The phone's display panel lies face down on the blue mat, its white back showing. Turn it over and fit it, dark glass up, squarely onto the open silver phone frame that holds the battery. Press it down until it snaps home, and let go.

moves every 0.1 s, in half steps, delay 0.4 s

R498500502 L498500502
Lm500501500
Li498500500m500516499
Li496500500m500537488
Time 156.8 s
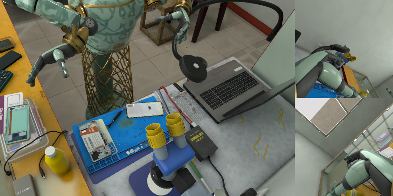C553 R446610345509513401405530495081t513490603i518589604m503590605e417582396 L527602397422510439438490578081t513510603i518411604m503411605e568599492

Li496500500m501547468
Li497500500m502535463
hold
Lm501504488
Lm500501494
Lm500500496
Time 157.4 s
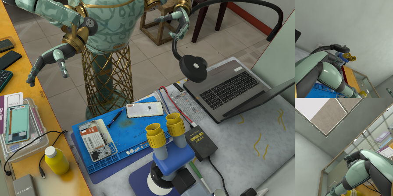C553 R446610345509513401405530495081t513490603i518589604m503590605e417582396 L527602397422510439438490578062t513510603i514411604m504459577e568599492

Rm500499500
Ri498500500m500484499
Ri496500500m500463488
Ri496500500m501453468
Ri497500500m502465463
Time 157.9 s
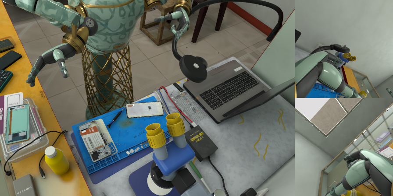C553 R446610345509513401405530495081t513490603i518589604m503589605e417582396 L527602397422510439438490578061t513511603i513411604m505463563e568599492

hold
hold
Rm500498494
Rm500500495 Lt500499500
R503504496502500502500m500500497 L499504494503500494500t500496501i500503501m500500499
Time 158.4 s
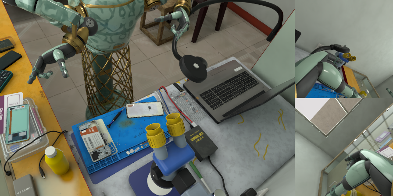C553 R446610345509513401405530495061t513490603i513589604m505537569e417582396 L527602397422510439438490578061t513511603i513411604m505463563e568599492

R512510484504500503500 L496508482506500485500t500489503i500511503m500500498
R521518473509500505500 L492516471511502478500t500491502i500509502
R527526462513500508500 L491524463516504472500t500497501i500503501
R533534457515498510500 L493530461518504467500t500504499i500496499m500500501
R535538459518498512500 L493536465516504468500
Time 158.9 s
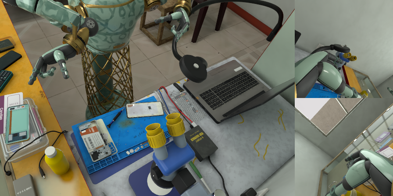C553 R448611343508514401404529496061t513489603i513589604m505536563e419582395 L527603395422516439438491578055t513506604i513415605m505463562e567596490

R534542467518496512500 L494542471516504466500t500503499
R535546473518494514500 L497548474516504466500t500501500
R532550482518492514500 L497552478516504468500t500497501i500501500
R531554488518490512500 L498560482516506468500t500490502i500508502m500500498
R528556496518488512500 L498564486516508466500t500499500i500498499m500500501
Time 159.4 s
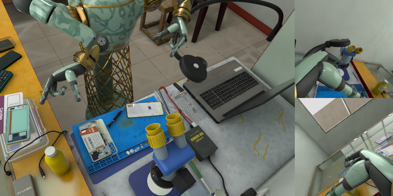C553 R458623331507531405402518499060t513489603i513589604m505536563e431584388 L526614384431550448439498579053t513506605i513417606m505463562e553578479

R525558505518488514500 L498568488516510468500t500495501i500502500m500500499
R520560513516486512500 L499574492516510468500t500503498i500496498m500500501
R515562518514484512500 L499576496514510468500t500499500i500501500
R511562523513482510500 L496578501514512468500t500493500i500506501m500500498e513530450
R508562527513482510500 L494580503514514468500t500500498i500500497m500500501e505532449
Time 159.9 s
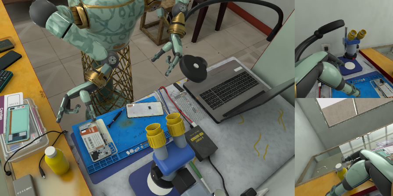C553 R466639329511548413401506491060t513489603i513589604m505536563e441589383 L526632379447577463446503584046t513501606i513421606m505463562e542574465

R504562530511480509500 L492580503514516470500t500499500i500501500m500500501e495530446
R500562530509480509500 L488578504514516470500t500492500i500508499m500500499
R498562531509480507500 L484576504512518470500t500502498i500498498m500500501
R496562531509480507500 L478572505512520470500t500497500i500503500m500500499
R496558529509478505500 L475566505512520472500t500491500i500508500m500500498
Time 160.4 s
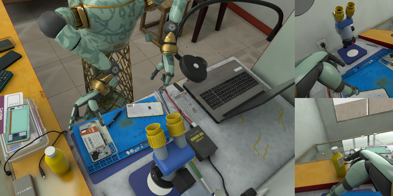C553 R468655335519558421403498476060t513489603i513589604m505536563e445595380 L526652378467592479457506590043t513499605i513423605m505463562e544581452

R494556527507478505500 L470560504513520474500t500502500i500498500m500500501
R493546523505484505500 L468548502511520476500t497507497i499492497
R494534519504488503500 L472532502510516483500m500500502e454518472
R498520512 L482518502507510489500i500495498
R501506506502498500500
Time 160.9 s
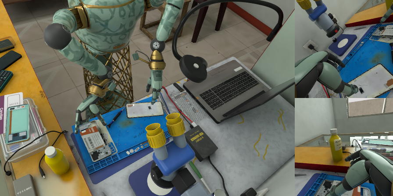C553 R468672342530565430410495457060t513489603i513589604m505536563e447603377 L520672379491599495476503597032t513491605i513430605m505463561e534588438

Lt500501500
R501498504
hold
Lt502500500
hold
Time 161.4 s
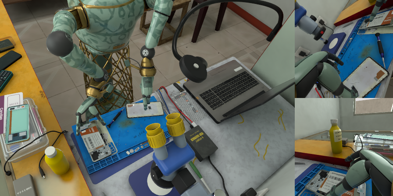C553 R467677344533567434413495451060t513489603i513589604m505536563e448605376 L516676379500600500484500599046t510501602i513421603m505463563e527590434

L499500508
hold
hold
hold
R498512502 L500522502
R498526502498498500500 L500544502
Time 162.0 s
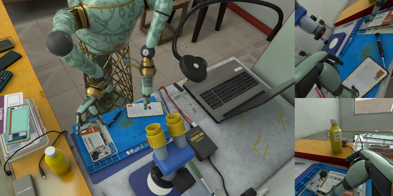C553 R467677345533567434413495451060t513489603i513589604m505536563e448605376 L516676379500600500484500599046t512501602i513421603m505463563e528590435

R498536502 L500556502
R498540502498500502500 L500558502
R499536504 L500544502
R499526504t500501500i500499500 L501528504
R499520504t500507502i500494502m500500499 L499520504
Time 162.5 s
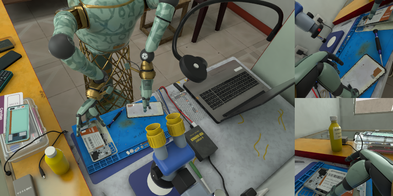C553 R466683344534566433413494451060t513489603i513589604m505536563e450610375 L516686379500600500484500599046t512501602i513421603m505463563e531597431

R501516504t500503501i500497501 L501516504t501498498i500504496
R500510502t500502501 L501516504t501499499i500505494
R502504500t500502500i500498500 L500518502t501500500i500506494
Rt500509502i500492502 L500518502t501493501i500506502m500500499
R504500501t500519502i500483502m500500498 L502518502t502485501i501513504m500500497
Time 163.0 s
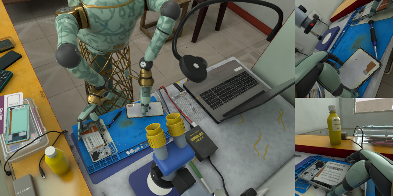C553 R466690345533566433413494451055t513493604i513585605m505536562e452617374 L516692379500600500484500599046t512501602i513421601m505463563e532604428

Rt501529501i501475501m500500497 Lt502491501i501505504
R506500501t501532499i501470499 L502520502498500502500t501492499i500504501
Rt501528498i501474498m500500497 Lt501492498i500504500m500500499
Rt500490498i500510498m500500503 L502518502t501491499i500505500m500500499
R502496498t500487497i500512497 L502510500t502490499i501507500
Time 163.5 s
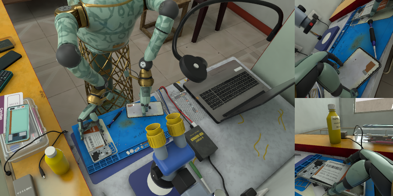C553 R466690345533566433413494451037t513505606i513573608m505536560e453617374 L516692379500600499484501599041t512499601i513426600m505463560e532604428

R502490498t500482496i500516496 L502500500
R500478498t500490498i500509498 L500490500t501492499i501507500m500500499
R496464501i500503499 L498480502t501491499
R495448505t500498500i500501500 L497470506t500494499i500504499m500500498
R495444509 L499464508t500495499i500504499
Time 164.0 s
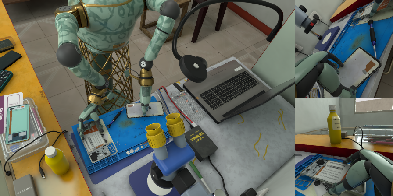C553 R467689345533567433413494451053t513495604i513585605m505536562e452616374 L516692379500600500484500599036t513495600i513430599m505463559e533604429

R499462506 L501460508t499507495i499495494m500500504
L501458504i499494494m500500505e490468513
L502458502t500507495i500495495e488470514
L502462502t500499495i500501497e490474513
L501478504t500496497i500503499e493486509
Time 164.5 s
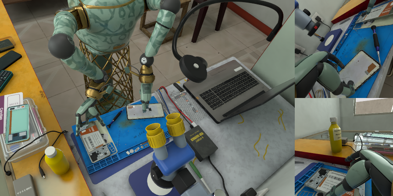C553 R466678345533567433413494451061t513489603i513589604m505536562e448606375 L516684379500600500484500599024t513486598i513436597m505464558e531596431

R499500504 Lt500496498i500505500e498498500
L501500504t501496499i501505500
Lt501494499i501505500
L501500504i501505500
Li500505500
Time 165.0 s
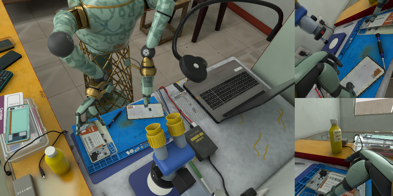C553 R466678345533567433413494451061t513489603i513588604m505536562e448606375 L516676379499600500484500599028t513489591i513434591m505463562e529590435

Lt500498500i500505500
Lt500498500i500505500
Lt500498500i500505500
Lt501496500i501505500
Lt501496500i501505500
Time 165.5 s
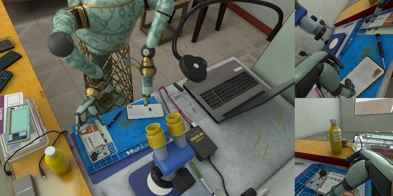C553 R466678345533567433413494451061t513489603i513588604m505536562e448606375 L516676379499600500484500599018t514483590i514442591m505463562e529590435

Lt501496500i501505500
Lt500496500i500505500
Lt500496500i500505500
Lt500496500i500505500
Lt500496500i501505500
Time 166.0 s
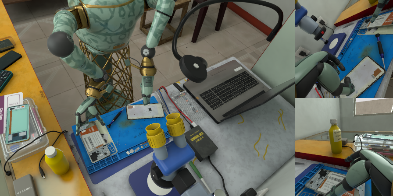C553 R466678345533567433413494451061t513489603i513588604m505536562e448606375 L516676379499600500484500599009t514478590i515450592m505463562e529590435

Lt500496500
Lt500496500
Lt500499500i499496500
L500502502t500509501i498485499
L500504502t499517500i497477499
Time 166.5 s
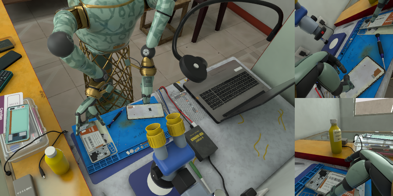C553 R466678345533567433413494451061t513489603i513588604m505536562e448606375 L516676379499600500484500599000t514472591i516456592m505463562e529590435

L500504502t498521505i497473506
L502504500t498520509i498477511
L502504500t499516510
L500504500
L500504502
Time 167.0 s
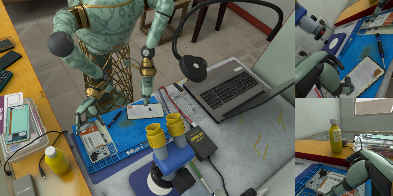C553 R466678345533567433413494451061t513489603i513588604m505536562e448606375 L516677379499600500484500599024t514485592i513435593m505463562e529591434

L500504502
L502504500500502500500
L502504500e503510494
L500504500e507512495
L500504502e507512495
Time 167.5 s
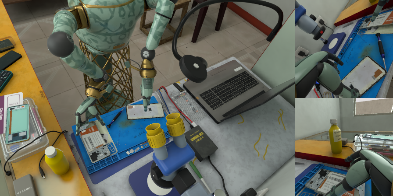C553 R466678345533567433413494451061t513489603i513588604m505536562e448606375 L516678378499600500484500599047t513501602i512421602m505463562e529592433

L500502502500500498500e503508496
hold
L501500504
hold
hold
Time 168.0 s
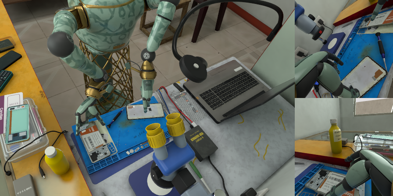C553 R466678345533567433413494451061t513489603i513588604m505536562e448606375 L516679377500600500485500599047t513501602i512421602m505463562e530593433

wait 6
L501520504
L501538504
L503548504
L501550504
L501538504
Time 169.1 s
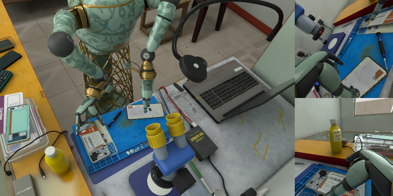C553 R466678345533566433413494451061t513489603i513588604m505536562e448606375 L516681377500600500485500599047t513501602i512421602m505463562e531595432

L501524504
L501518504
L501516504t500498498i500503497
L501516504t500499499i500505494
R502500500 L501518504500500502500i500506494
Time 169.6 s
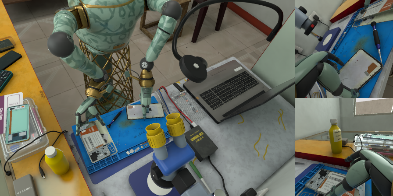C553 R466678345533567433413494451061t513489603i513588604m505536562e448606375 L516692377500600500485500599047t513501602i512421602m505463562e534604429

Lt501493501i501506502
L502518502t502482500i501516503m500500498
Lt503477499i502521502m500500497
Lt502482500i501517501
Lt502481499i501518499m500500497
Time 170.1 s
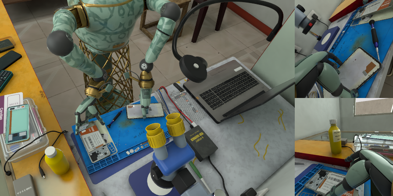C553 R466678345533566433413494451061t513489603i513588604m505536562e448606375 L516692377499600501485499599046t511501601i512422597m505463562e533605428

Lt502483499i502518498
Lt502481498i502519498m500500497
hold
Lt502480498i502522498m500500498
hold
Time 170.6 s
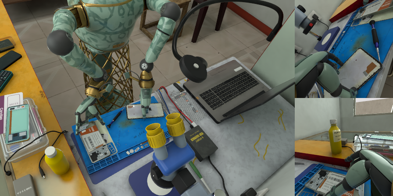C553 R466678345533566433413494451061t513489603i513588604m505536562e449606375 L516692377500600500485500599041t512497601i512423600m505463558e534606428

Lt502479497i501524497
Lt502478497i501525497m500499499
Lt502477496i502526496
Lt502476496i502527496m500500499
Lt502475496i502528496m500500499
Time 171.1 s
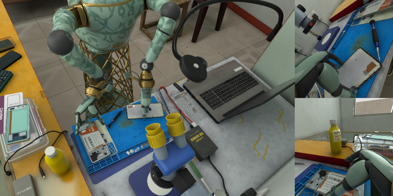C553 R466678345533566433413494451061t513489603i513588604m505536562e448606375 L516692377500600501485499599041t512496601i513422600m505463556e533606428

Lt502474495i502529495
hold
Lt503472494i503531494m500500499
hold
hold
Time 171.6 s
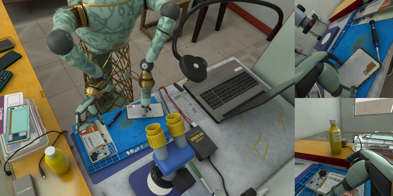C553 R466678345533566433413494451061t513489603i513588604m505536562e448606375 L516692377499600501485499599041t512495602i513422600m505462554e533605428

hold
hold
hold
hold
hold
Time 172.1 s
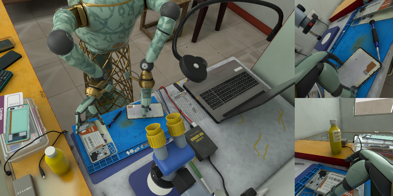C553 R466677345533566433413494451061t513489603i513588604m505536562e448606375 L516692377500600501485499599041t513496601i513422600m505462553e533605428

hold
hold
hold
hold
hold
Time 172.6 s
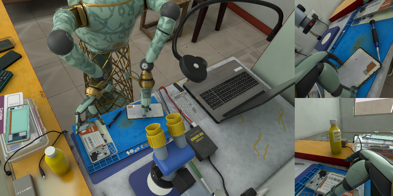C553 R466677345533566433413494451061t513489603i513588604m505536562e448606375 L516692377500600501485499599041t513496601i514422600m505463553e533605428

hold
hold
hold
hold
hold
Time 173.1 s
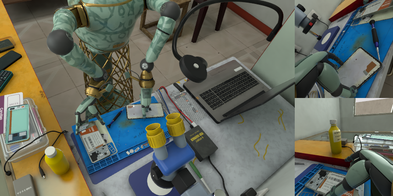C553 R466678345533566433413494451061t513489603i513588604m505536562e448606375 L516692377500600501485499599041t513496601i514422600m505463553e533605428

hold
hold
hold
hold
hold
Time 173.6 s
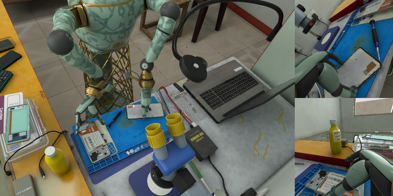C553 R466677345533566433413494451061t513489603i513588604m505536562e448606375 L516692377500600501485499599041t513496601i514422600m505463553e533605428

hold
hold
hold
hold
hold
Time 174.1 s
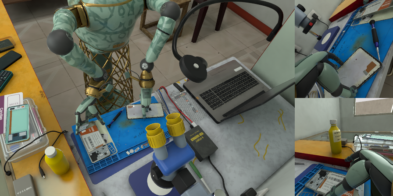C553 R466677345533566433413494451061t513489603i513588604m505536562e448606375 L516692377499600501485499599041t513495602i514422600m505463553e533605428

hold
hold
hold
hold
hold
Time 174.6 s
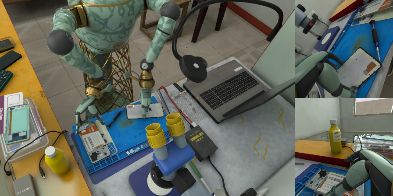C553 R466677345533566433413494451061t513489603i513588604m505536562e448606375 L516692377499600501485499599041t513495602i514422600m505463553e533605428

hold
hold
hold
hold
hold
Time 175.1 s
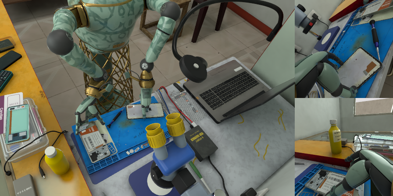C553 R466677345533566433413494451061t513489603i513588604m505536562e448606375 L516692377499600501485499599041t513495602i514422600m505463553e533605428

L500512500
L500504500
L500498500
L500492502
L501486504
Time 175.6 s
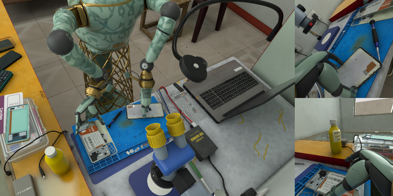C553 R466678345533566433413494451061t513489603i513588604m505536562e448606375 L516692377499600501485499599041t513495602i514422600m505463553e533605428

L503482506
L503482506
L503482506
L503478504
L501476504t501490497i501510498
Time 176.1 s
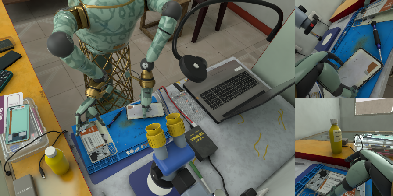C553 R466678344533567433413494451061t513489603i513588604m505536562e448606375 L517689377500600500485500599041t514496602i514422600m505463553e534603429

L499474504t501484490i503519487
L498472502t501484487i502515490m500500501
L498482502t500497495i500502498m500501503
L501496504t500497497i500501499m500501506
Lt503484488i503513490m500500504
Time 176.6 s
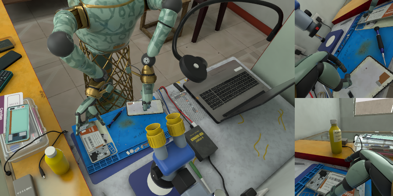C553 R466678344533567433413494451061t513489603i513588604m505536562e448606375 L517682377500600500485500599000t515465594i516458592m505463553e532597431

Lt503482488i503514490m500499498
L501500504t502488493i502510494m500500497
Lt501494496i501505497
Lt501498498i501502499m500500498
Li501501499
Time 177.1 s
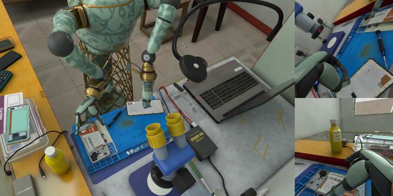C553 R466678344533567433413494451061t513489603i513588604m505536562e448606375 L517681377500600500485500599000t514464591i516457591m505463557e531595432

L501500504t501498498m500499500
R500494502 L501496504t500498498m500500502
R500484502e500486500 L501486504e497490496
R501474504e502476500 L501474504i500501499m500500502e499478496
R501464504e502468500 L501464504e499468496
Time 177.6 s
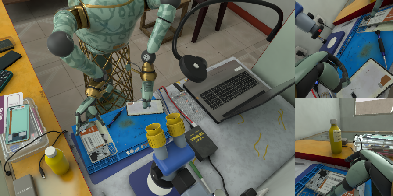C553 R466678345533567433413494451061t513489603i513588604m505536562e448606375 L517680377500600500485500599000t515465591i517456591m505463554e531595432

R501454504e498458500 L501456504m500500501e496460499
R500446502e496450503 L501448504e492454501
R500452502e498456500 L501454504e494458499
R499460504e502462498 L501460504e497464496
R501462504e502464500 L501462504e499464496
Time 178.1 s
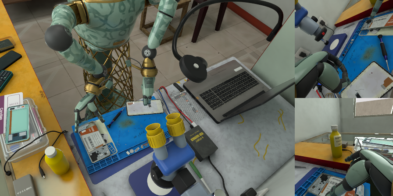C553 R466668344533566433413494451061t513489603i513588604m505536562e448598376 L517671377500600500485500599000t514465590i517456591m505463557e531587433

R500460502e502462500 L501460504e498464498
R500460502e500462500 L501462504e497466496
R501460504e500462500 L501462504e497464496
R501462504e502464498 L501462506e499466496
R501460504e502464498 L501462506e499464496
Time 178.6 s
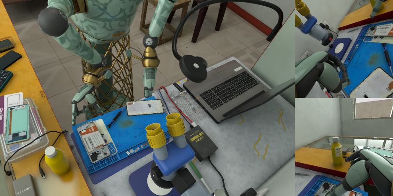C553 R466657344533567433413494451061t513489603i513588604m505536562e448586376 L517660377500600500485500599000t514465590i517456591m505463557e530575433

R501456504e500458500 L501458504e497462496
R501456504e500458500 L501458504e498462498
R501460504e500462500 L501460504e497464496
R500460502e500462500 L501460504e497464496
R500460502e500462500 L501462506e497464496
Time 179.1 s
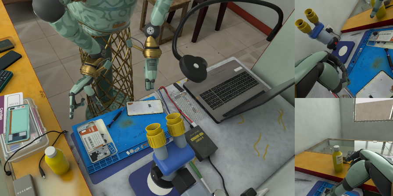C553 R466645344533567433413494451061t513489603i513588604m505536562e448575376 L517648377500600500485500599000t514465590i517456591m505463557e530563433

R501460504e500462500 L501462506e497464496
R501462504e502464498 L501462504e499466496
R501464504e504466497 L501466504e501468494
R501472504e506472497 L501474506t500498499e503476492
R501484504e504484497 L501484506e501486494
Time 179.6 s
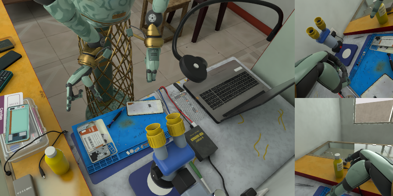C553 R466635344533567433413494451061t513489603i513588604m505536562e448563376 L516638377500600500485500599000t514465590i517456591m505463557e530552433

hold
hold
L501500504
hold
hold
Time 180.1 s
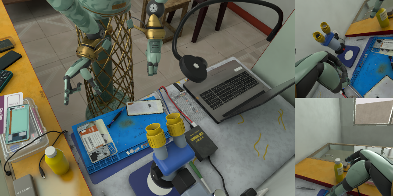C553 R466629345533566433413494451061t513489603i513588604m505536562e448557375 L517632377500600500485500599000t514465590i517456591m505463557e531546432

Lt501499499i500500501
Lt500504504i499493507m500501505
Lt500515511i498477515m499499522
Lt499537514i500465514m498475543
Lt499539509i502463505m498453542
Lt500529502i503478498m499455525
Lt499515497i502489497m500472506
